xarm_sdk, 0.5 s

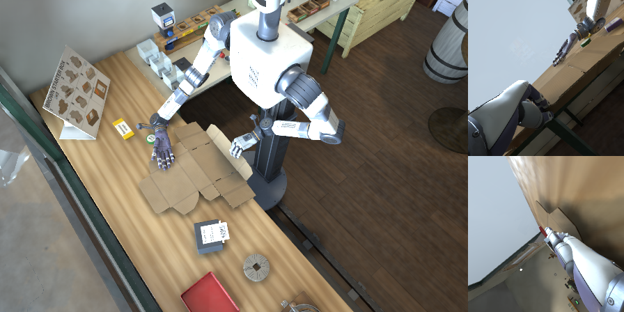R 493 -171 929, 16 73 66, 44 55 -71, 28, tips 56 104 74, 27 140 101, 5 153 102, -17 144 98, -40 121 88. L 203 14 833, 50 -3 -87, -84 23 -49, 0, tips 16 -38 125, 21 -52 126, 5 -50 123, -12 -47 121, -27 -49 109. Base. Camera 759 661 2244, -33 -39 -86, -77 63 2
right.set_servo_cartesian([493.2, -171.4, 928.6, -46.9, -13.9, -24.7])
right.set_gripper_position(247)
right.move_thumb(56.3, 103.7, 74.5)
right.move_index(26.6, 140.4, 100.8)
right.move_middle(4.6, 152.7, 101.8)
right.move_ring(-17.3, 144.3, 98.3)
right.move_little(-39.8, 120.8, 88.0)
left.set_servo_cartesian([202.7, 13.9, 832.7, -150.4, 4.8, -102.4])
left.set_gripper_position(0)
left.move_thumb(15.6, -38.2, 124.5)
left.move_index(20.8, -52.1, 126.2)
left.move_middle(4.8, -50.1, 122.8)
left.move_ring(-11.8, -46.6, 121.1)
left.move_little(-27.2, -49.3, 109.2)
base.move(0.0, 0.0, 0.0)

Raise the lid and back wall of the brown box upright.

right.set_servo_cartesian([492.9, -162.4, 931.2, -44.3, -21.5, -23.7])
right.set_gripper_position(253)
right.move_thumb(55.5, 103.6, 74.5)
right.move_index(27.0, 143.3, 97.0)
right.move_middle(4.5, 153.0, 101.5)
right.move_ring(-18.5, 146.8, 94.9)
right.move_little(-40.4, 123.0, 84.8)
left.set_servo_cartesian([213.1, 15.0, 842.2, -162.2, 2.4, -103.2])
left.set_gripper_position(3)
left.move_thumb(17.0, -60.3, 115.5)
left.move_index(19.7, -38.5, 120.8)
left.move_middle(4.4, -48.5, 122.0)
left.move_ring(-11.3, -43.4, 119.6)
left.move_little(-27.1, -49.3, 109.2)
base.move(0.0, 0.2, 0.0)
